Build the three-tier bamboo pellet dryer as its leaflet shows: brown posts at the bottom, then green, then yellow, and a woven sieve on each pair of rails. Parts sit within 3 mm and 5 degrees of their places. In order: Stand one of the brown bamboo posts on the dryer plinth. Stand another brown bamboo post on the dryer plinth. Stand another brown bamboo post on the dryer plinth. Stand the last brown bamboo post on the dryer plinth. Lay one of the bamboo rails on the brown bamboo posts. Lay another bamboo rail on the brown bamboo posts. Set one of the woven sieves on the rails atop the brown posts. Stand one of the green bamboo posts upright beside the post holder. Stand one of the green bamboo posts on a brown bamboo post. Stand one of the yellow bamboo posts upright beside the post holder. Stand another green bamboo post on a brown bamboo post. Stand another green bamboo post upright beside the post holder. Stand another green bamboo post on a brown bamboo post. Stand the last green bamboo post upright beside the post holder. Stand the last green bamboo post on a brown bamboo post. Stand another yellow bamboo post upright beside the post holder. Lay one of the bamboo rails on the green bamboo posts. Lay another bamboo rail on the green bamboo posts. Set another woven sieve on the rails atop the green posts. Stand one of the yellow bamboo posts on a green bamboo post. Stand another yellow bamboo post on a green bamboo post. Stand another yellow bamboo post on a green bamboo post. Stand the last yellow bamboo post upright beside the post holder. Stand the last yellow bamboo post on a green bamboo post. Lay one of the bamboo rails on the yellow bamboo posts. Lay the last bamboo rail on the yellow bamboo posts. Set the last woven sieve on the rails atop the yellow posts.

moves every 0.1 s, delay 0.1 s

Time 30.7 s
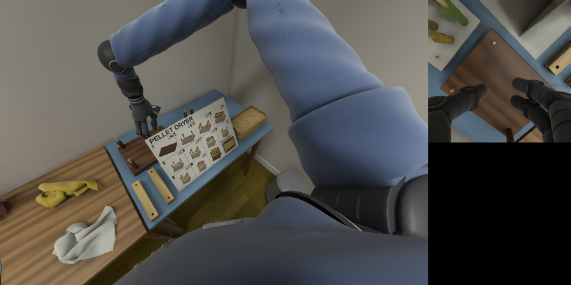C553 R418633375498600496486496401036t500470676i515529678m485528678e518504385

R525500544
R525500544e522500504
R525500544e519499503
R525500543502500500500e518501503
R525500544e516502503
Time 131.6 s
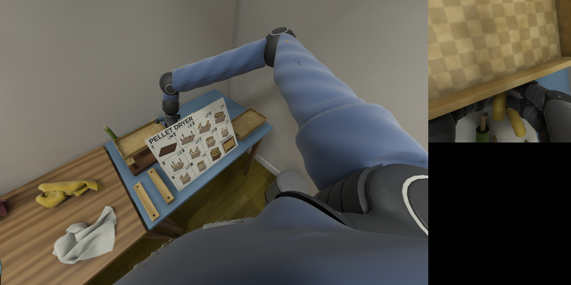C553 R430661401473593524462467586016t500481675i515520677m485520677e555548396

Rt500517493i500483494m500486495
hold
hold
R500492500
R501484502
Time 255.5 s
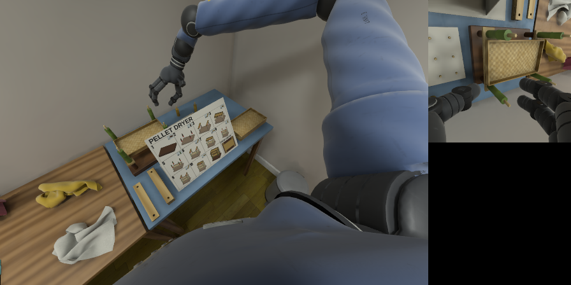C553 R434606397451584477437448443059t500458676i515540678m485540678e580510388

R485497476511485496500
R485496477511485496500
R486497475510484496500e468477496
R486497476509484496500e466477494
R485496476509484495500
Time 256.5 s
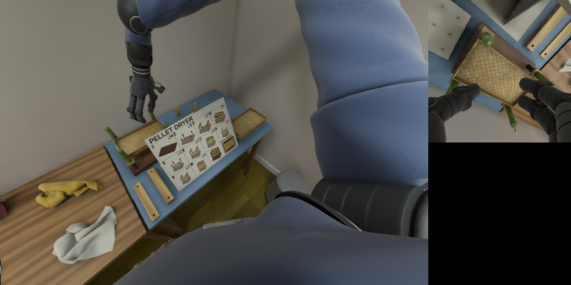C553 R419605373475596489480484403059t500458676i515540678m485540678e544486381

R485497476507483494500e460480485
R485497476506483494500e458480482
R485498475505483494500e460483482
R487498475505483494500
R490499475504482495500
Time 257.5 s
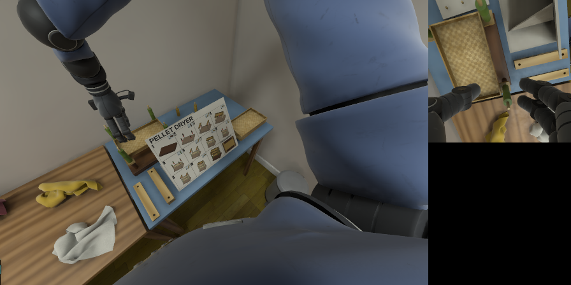C553 R408605347498600499544500410059t500458676i515540678m485540678e508469363

R501505473500481499500e487495490
R503506472500482500500
R503506472500482500500
R504507471500481500500
R504507472500481500500
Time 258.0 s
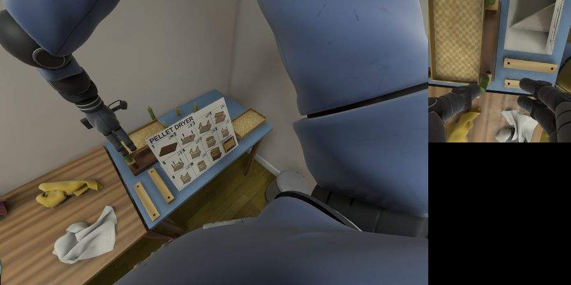C553 R409608333499600500573501432059t500458676i515540678m485540678e501465357

R504507472500481500500
R504507471499481500500e490497492
R504507471499481500500
R504507472500481500500
R504506473500481500500
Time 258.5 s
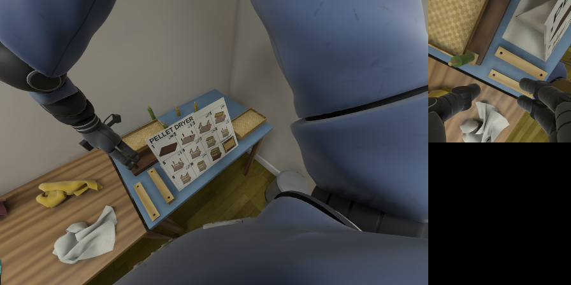C553 R412613317500600500593500463059t500458676i515540678m485540678e495463352

R505508473499481500500
R504509474499482500500
R504512476500481500500e485502492
R503515480500481500500e484503492
R502520485500481500500
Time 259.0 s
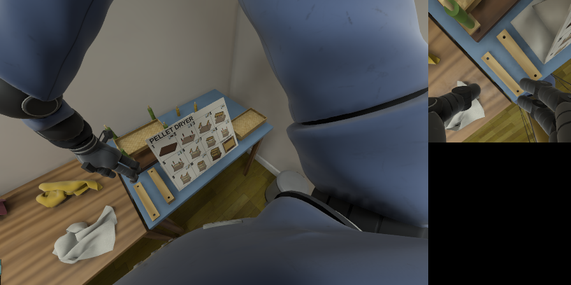C553 R415618304500600500600500498059t500458676i515540678m485540678e488463347

R501525489499481500500
R501529494499482500500
R500532497500481500500
R500533499500481500500e483527508
R500533498500481500500e486536517
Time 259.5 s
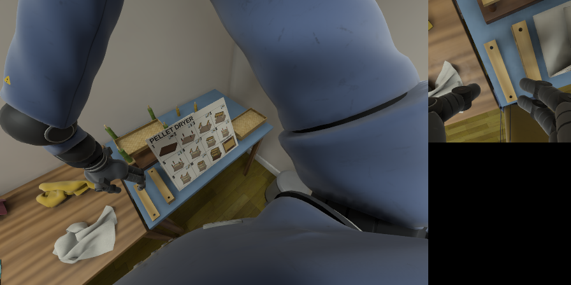C553 R415633299500600499594500534059t500458676i515540678m485540678e478470346

R501533499500482501500e490543523
R500531499500483501500e492542522
R500525499501486501500e493535516
R500517498501490501500e496525511
R500509498500494500500e499515507
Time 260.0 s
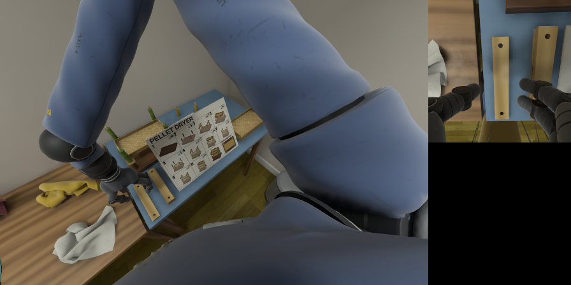C553 R415650299500600499578500562059t500458676i515540678m485540678e472490355

R500504499e500507503
Re500502501
hold
hold
hold
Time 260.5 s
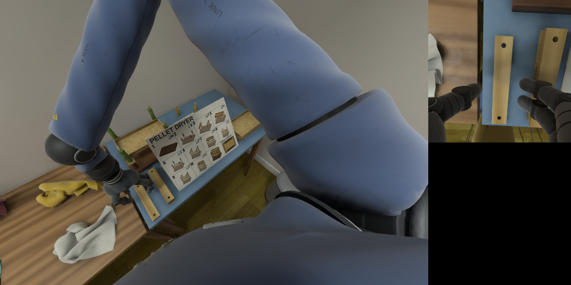C553 R415653299500600499575500566059t500458676i515540678m485540678e471494357

hold
R501499499
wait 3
Rt500496502i500504501m500504501
Rt500483505i500516504m500517504
Rt500469505i500531504m500531504
Rt500461500i500543499m500543499
Rt500466496i500532497m500531497
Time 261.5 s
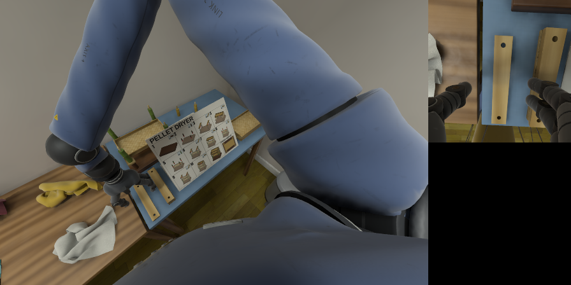C553 R416653299500600499575500566103t500436682i515561682m485562683e471494357

Ri500520496m500521496
Rt500490497i500509497m500509497
Rt500496499i500505499
Rt500498499i500501499m500501499
R500494499t500505500i500495500m500495500
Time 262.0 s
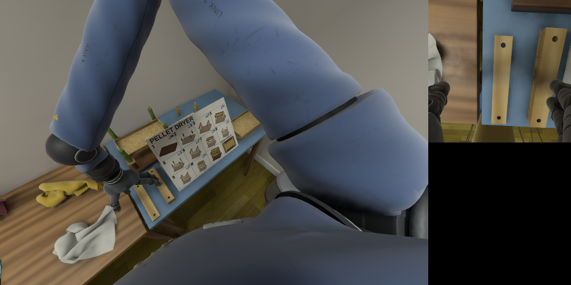C553 R416653299500600499575500566152t500408677i515590678m485590678e471494357

R500484499t500506500m500494500
R500480499t500512500i500488500m500488500
R500483499t500511500i500488500m500489500
R500497499t500509500i500489500m500489500
R499513499501500500500t500507500i500489500m500489500
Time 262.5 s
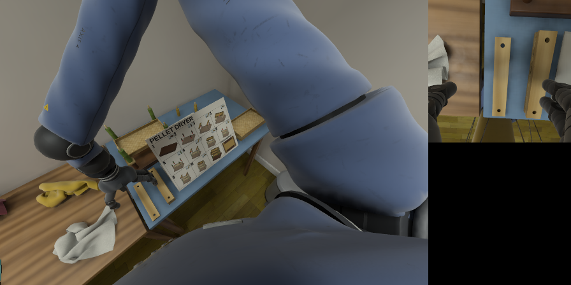C553 R416646299500600499575500566131t500422677i515575678m485576678e474489357

R499527499t500505500i500489500m500489500
R500536499t500506500i500489500m500489500e492543515
R500533499t500507500i500489500m500489500e497548520
R500525499t500508500i500489500m500488500e499540516
R500514499t500508499i500489500m500488500e501526511
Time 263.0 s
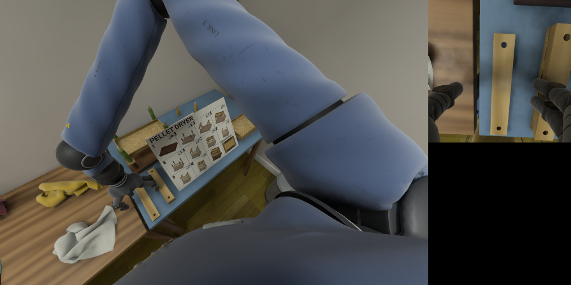C553 R416662299500600500575500566106t500431677i515560678m485560678e470505361

R501506498t500509500i500488500m500488500e501512505
Rt500509499i500488494m500488494
Rt500509500i500488490m500488489
Rt500509500i500487483m500487483
Rt500510500i500490487m500490487
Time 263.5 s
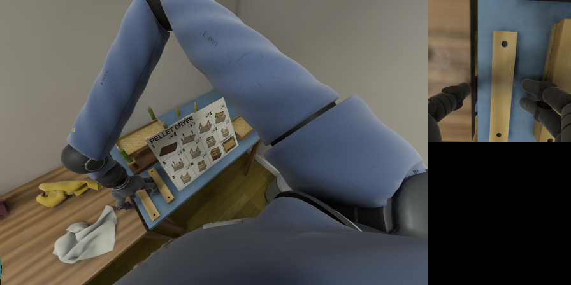C553 R416664299500600500575500566074t500444677i515541671m485540671e470511364

Rt500512493i500497493m500497493
R500502500t500512487i500498497m500498497e504509506
R501509501t500512483m500499499e508525514
R501514501t500510490i500499498m500499499e507530514
R501513500t500506501i500495499m500495499
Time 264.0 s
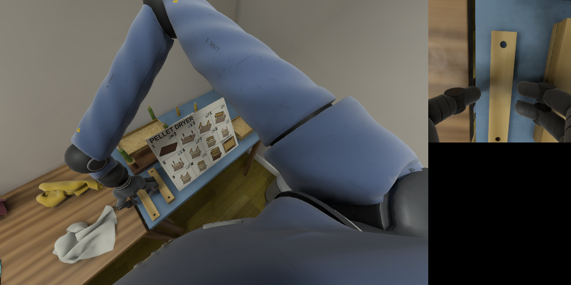C553 R416667300500600500575500566048t500463662i515533660m485533660e471516366

R500509498t500498502i500495500m500495500
R500504498t500500497
Rt500500496i500496501m500496501
Rt500502497i500495500m500495500
Rt500503499i500495500m500495500
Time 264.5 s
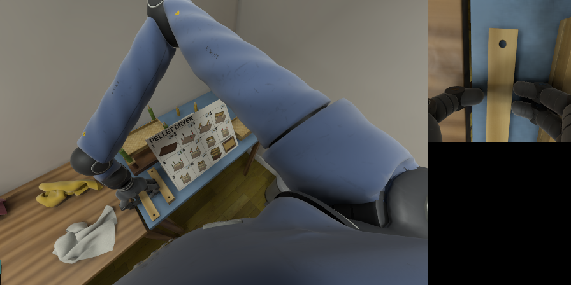C553 R416671300500600500575500566039t500466659i515527660m485528660e471522368

Rt500507500i500495500m500495500
Ri500495500m500495500
Rt500501500i500499500m500499500
Rt500505497i500495497m500495497
Rt500510494i500492495m500491495
Rt500514494i500489495m500489495
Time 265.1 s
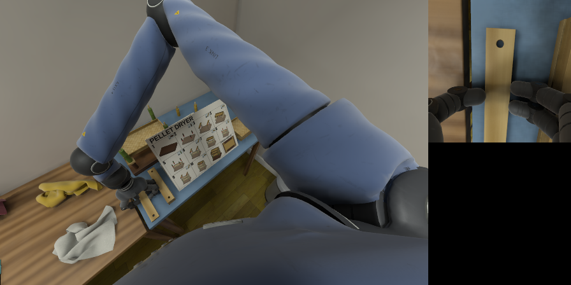C553 R416671300500600500575500566032t500469659i515523660m485524660e471521367

Ri500490496
Rt500514495i500489496m500488496
hold
Ri500489496
hold
R500495499
